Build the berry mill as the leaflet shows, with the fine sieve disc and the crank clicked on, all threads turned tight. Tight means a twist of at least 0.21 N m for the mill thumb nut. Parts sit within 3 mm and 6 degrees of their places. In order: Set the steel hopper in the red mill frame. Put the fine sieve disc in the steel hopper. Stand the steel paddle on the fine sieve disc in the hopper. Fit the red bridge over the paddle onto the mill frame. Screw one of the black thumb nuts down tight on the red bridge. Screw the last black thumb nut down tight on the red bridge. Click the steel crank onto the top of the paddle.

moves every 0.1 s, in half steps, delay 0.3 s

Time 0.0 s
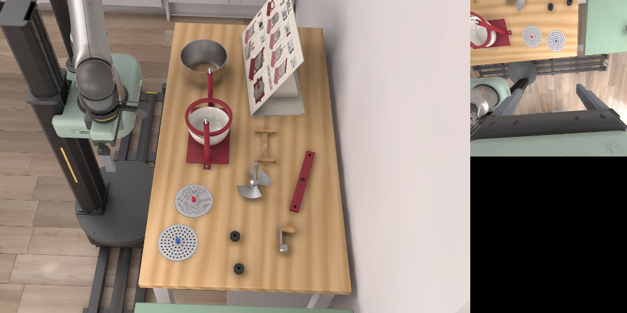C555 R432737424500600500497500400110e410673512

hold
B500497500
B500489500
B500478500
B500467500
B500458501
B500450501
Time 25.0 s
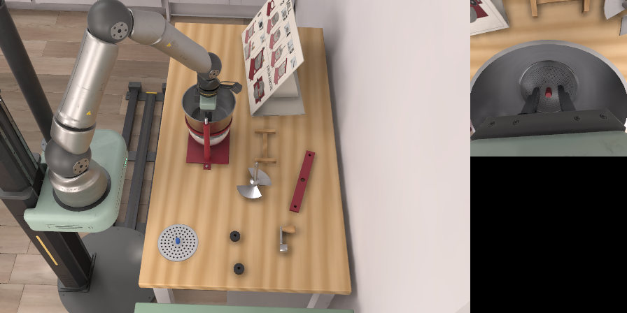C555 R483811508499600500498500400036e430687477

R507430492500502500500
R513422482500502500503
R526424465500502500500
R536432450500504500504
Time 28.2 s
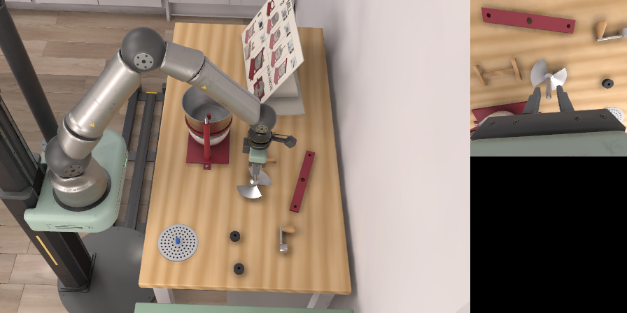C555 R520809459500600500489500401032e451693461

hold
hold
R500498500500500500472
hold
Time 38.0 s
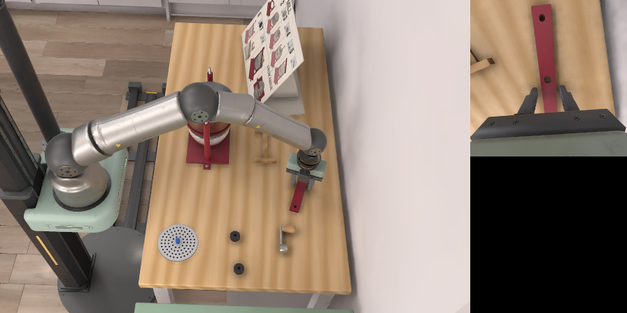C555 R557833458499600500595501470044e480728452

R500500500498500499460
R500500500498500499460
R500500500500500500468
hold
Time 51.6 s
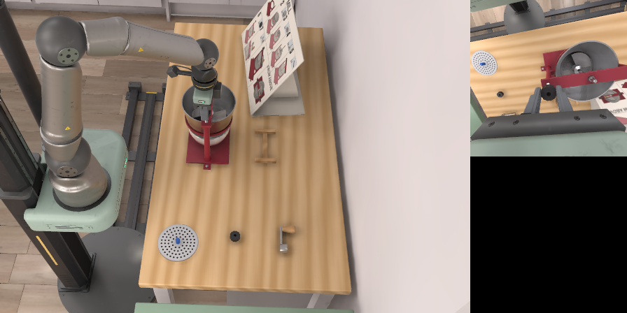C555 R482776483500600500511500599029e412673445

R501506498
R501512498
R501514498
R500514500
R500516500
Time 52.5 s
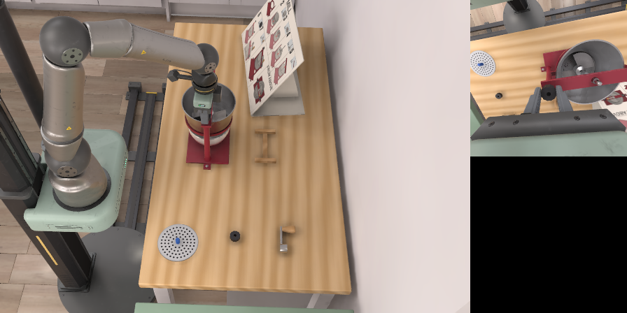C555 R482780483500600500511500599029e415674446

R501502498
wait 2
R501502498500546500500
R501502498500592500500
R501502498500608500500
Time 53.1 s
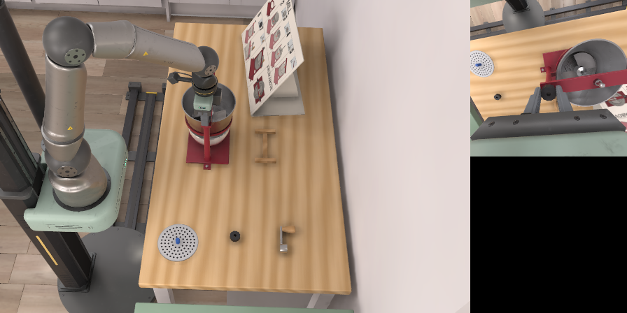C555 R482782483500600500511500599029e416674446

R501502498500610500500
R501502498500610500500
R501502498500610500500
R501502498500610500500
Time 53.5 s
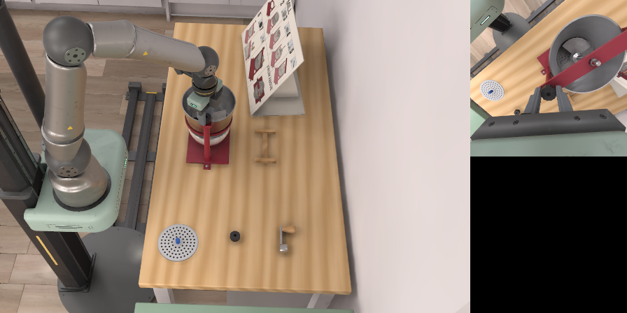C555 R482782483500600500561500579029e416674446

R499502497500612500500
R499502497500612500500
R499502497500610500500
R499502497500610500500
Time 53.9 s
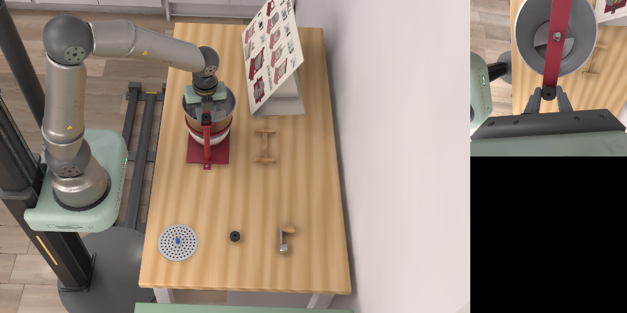C555 R482782483500600500600500508029e415674447

R499502497500610500500
R499502497500610500500
R499502497500612500500
R499502497500610500500
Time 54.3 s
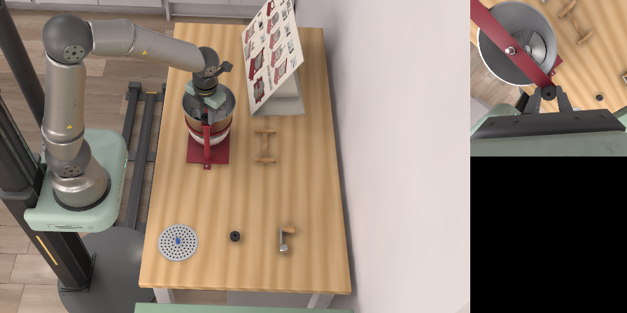C555 R483782483500600500573500431029e415674448

R498502499499610502500
R498502499499612502500
R498502499500610500500
R498500499500610500500
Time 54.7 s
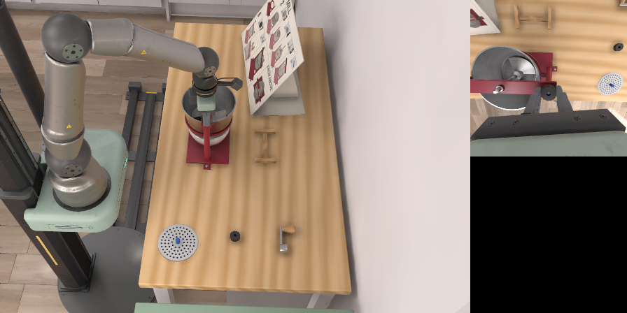C555 R483782483500600501498501400029e414674449

R498500499499610502500
R498500499499608502500
R498500499500604500500
R498500499500584500500
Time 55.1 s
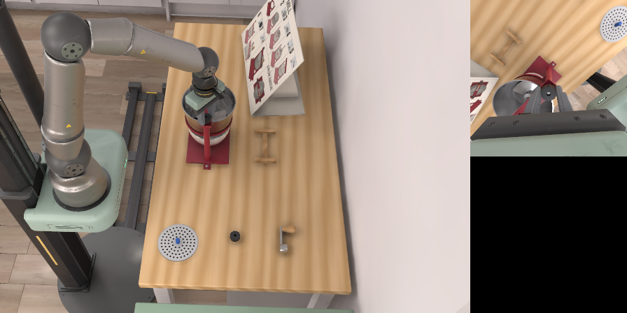C555 R483782483500600500424500435029e414674449

R500500500499558502513
R500500500500532500500
R500500500500510500500
hold
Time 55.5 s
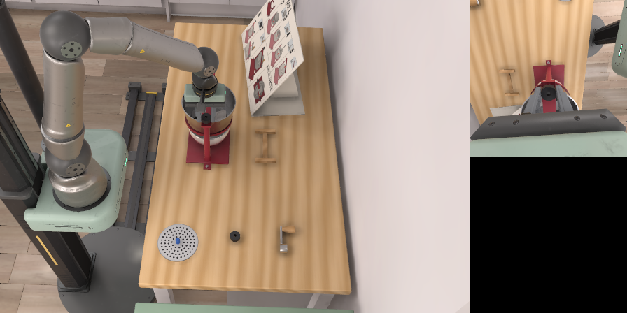C555 R482782483500600500400500504029e413674450

R500500500500492500500
R500500500500454500500
R500500500500412500500
R500500500500394500500
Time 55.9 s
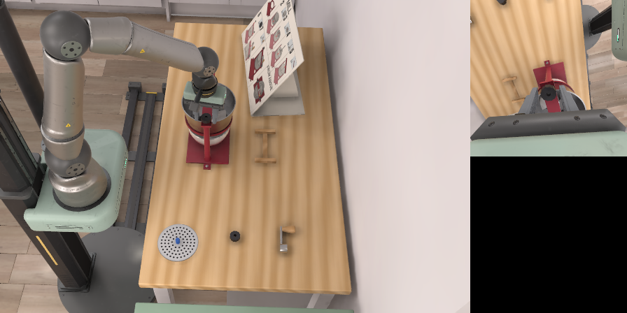C555 R482782482500600500402500518042e414674450

R500500500500392500500
R500500500500392500500
R500500500500392500500
R500500500500392500500
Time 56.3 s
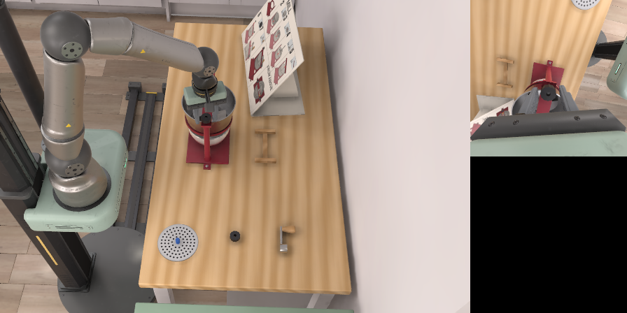C555 R482782483500600500407500464042e414674450

R500500500500392500500
R499500502499390502500
R500500500500390500500
R500500500500392500500e499500504
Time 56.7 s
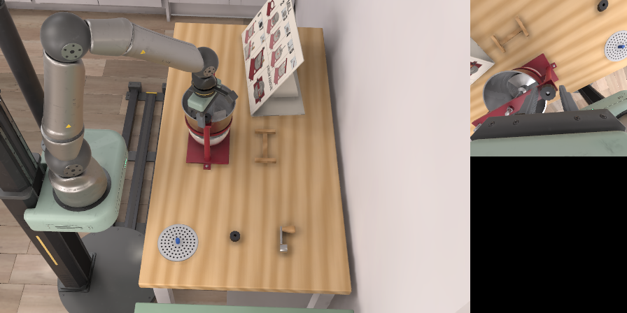C555 R482782482500600500463500407042e414674449

R500500500500392500500
R500500500500392500500
R501500498500392500500
R500500500500392500500
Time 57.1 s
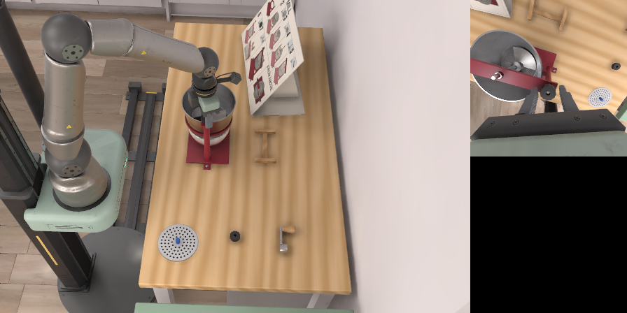C555 R482782482500600500544500410042e414674449

R500502500500392500500
R500500500500392500500
R500500500500392500500
R500500500500390500500
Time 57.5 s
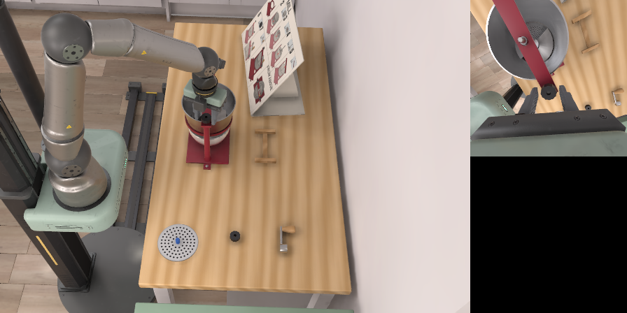C555 R482782483500600500596500472042e415674448

R500500500500390500500
R500500500500392500500
R500500500500396500500
R500500500500416500500
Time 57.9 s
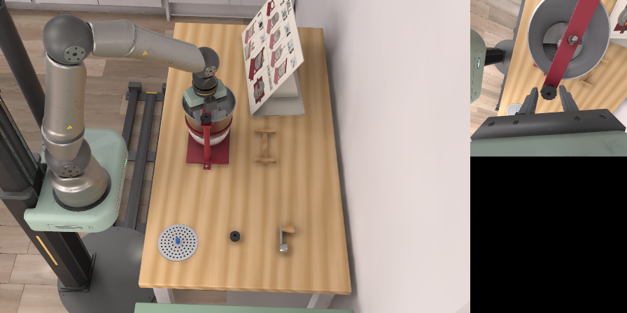C555 R482782483500600500585500552042e415674447

R500500500500442500500
R500500500502470501500
hold
hold
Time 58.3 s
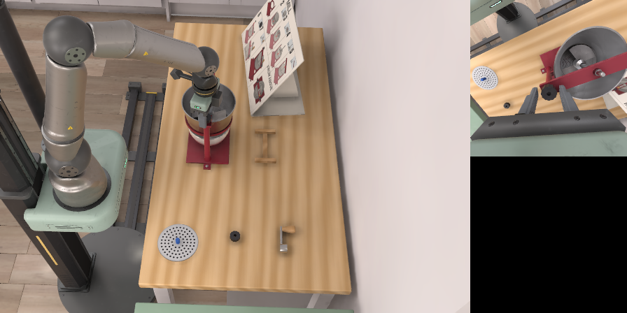C555 R482782483500600500526501596042e416674446

R500500500500500500480
hold
hold
hold
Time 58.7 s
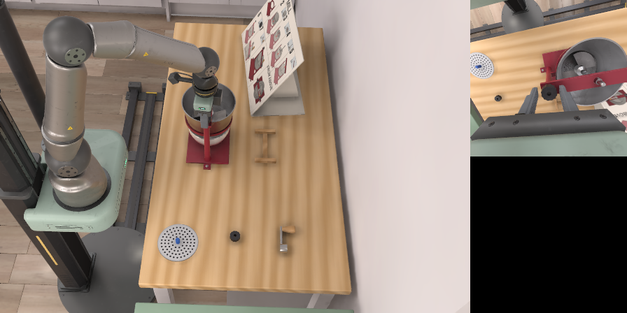C555 R482782483499600500513500599042e416674446

hold
R501500498498500499492
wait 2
R501500498500548500500
R501500498500594500500
R501500498498608499500
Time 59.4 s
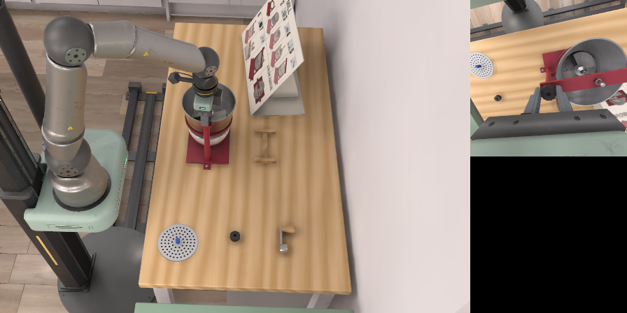C555 R482782483500600500513500599029e416674446

R501500498498610499500
R501500498500610500500
R499500497500610500500
R499500497498610499500
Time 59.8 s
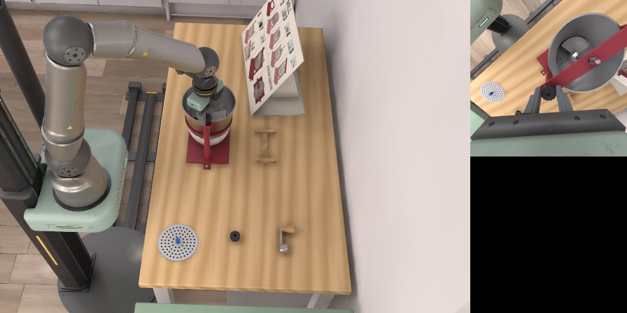C555 R482782483500600500563500578029e415674447

R499500497499610502500
R499500497499612502500
R499500497499610502500
R499500497499610502500
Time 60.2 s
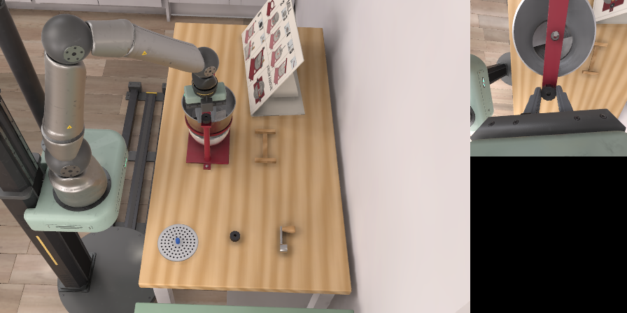C555 R482782483500600500600500506029e415674447

R499500497499610502500
R499500497499610502500
R499500497499610502500
R499500497499610502500
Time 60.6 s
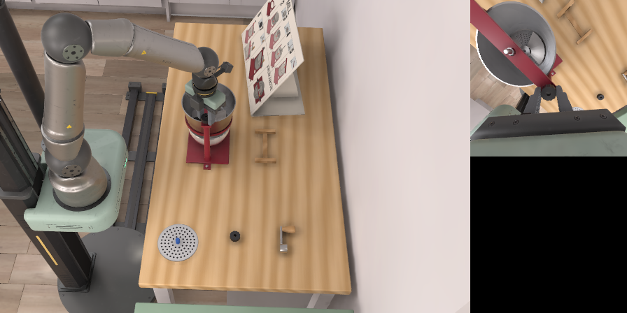C555 R482782483500600500571500429029e414674448

R498500499499612502500
R498500499502612501500
R498498499502610501500
R498498499502608501500
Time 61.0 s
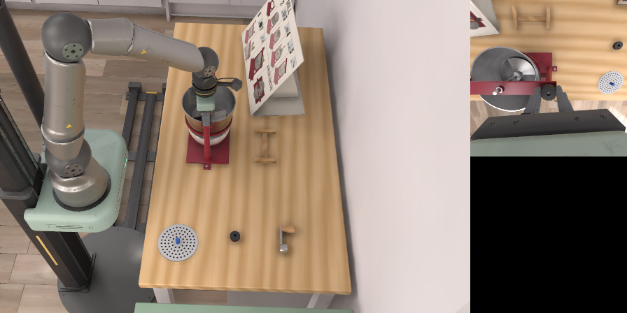C555 R483782483500600500495500400029e414674449

R498498499502608501500
R498498499502610501500
R498498499500606500500
R498498499500584500500
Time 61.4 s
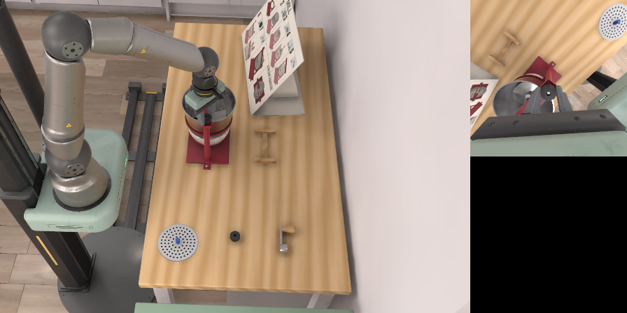C555 R482782483500600500422500437029e414674450

R498498499500558500513
R500498500500530500500
R500498500500510500500
hold
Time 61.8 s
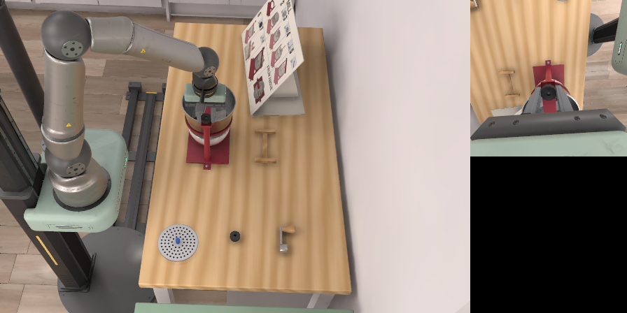C555 R482782483500600500400500507029e414674451

R500500500500492500500
R500500500500454500500
R500500500500412500500
R500500500500394500500
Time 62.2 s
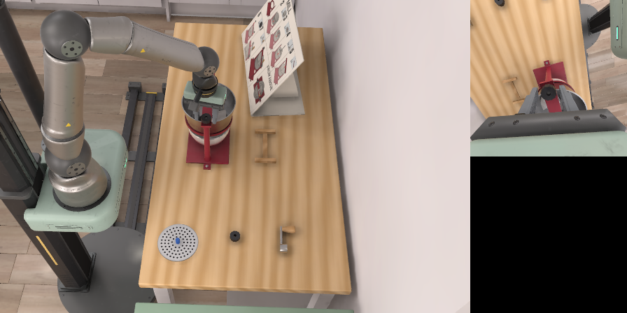C555 R482782483500600500402500521042e414674451

R500500500500392500500
R500500500502392501500
R500500500502390501500
R500500500500390500500
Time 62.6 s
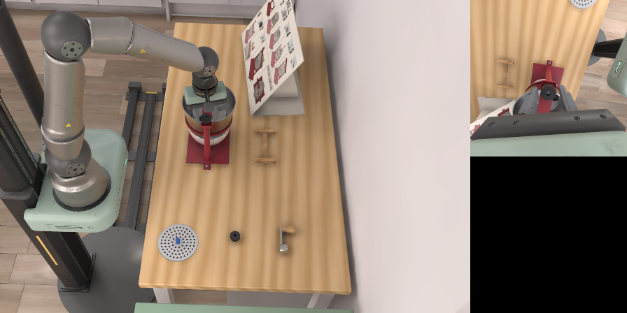C555 R482782483500600500406500466042e414674450

R500500500500392500500
R500500500500392500500
R500500500500392500500
R500500500500392500500
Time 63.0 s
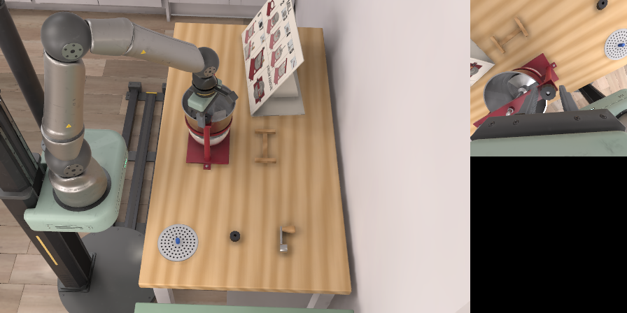C555 R482782483500600500462500408042e414674449

R500500500500390500500
R500500500500390500500
R500500500500392500500
R500500500500392500500
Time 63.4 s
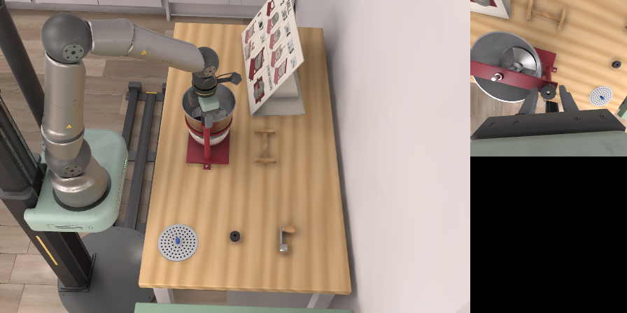C555 R482782483500600500542500409042e415674448

R500500500500392500500
R500500500500390500500
R500500500500390500500
R500500500500392500500
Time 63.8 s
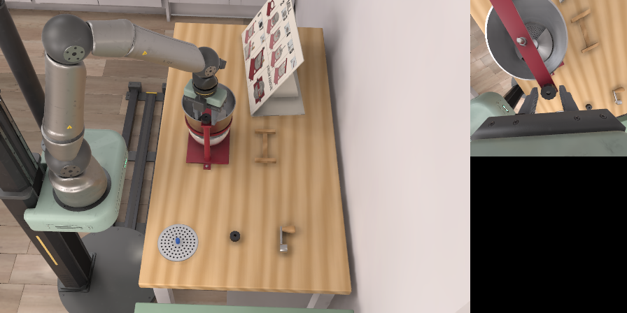C555 R482782483500600500596500470042e415674447

R500500500500392500500e497500503
R500500500500392500500
R500500500500396500500
R501500498502416501500
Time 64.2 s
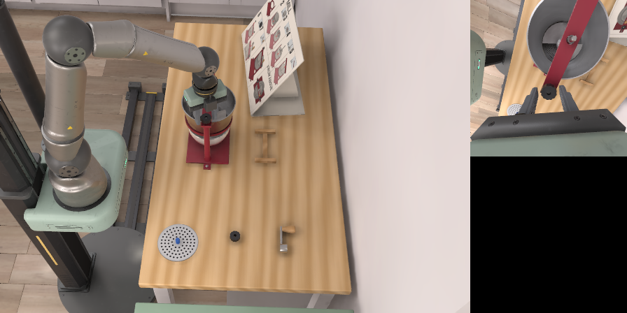C555 R482782483500600500586500551042e416674447

R500500500502440501500
R500500500500470500500
hold
hold
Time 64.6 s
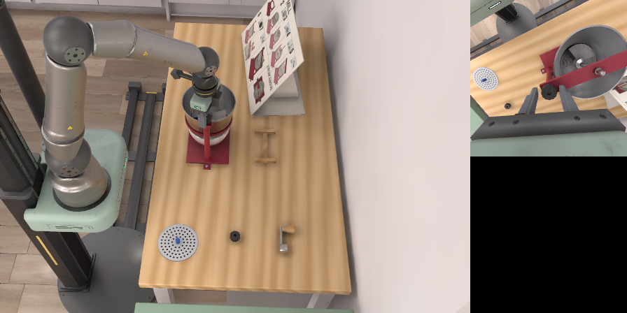C555 R482782482500600500528500596042e415674447

R500500500501500498480
hold
hold
hold
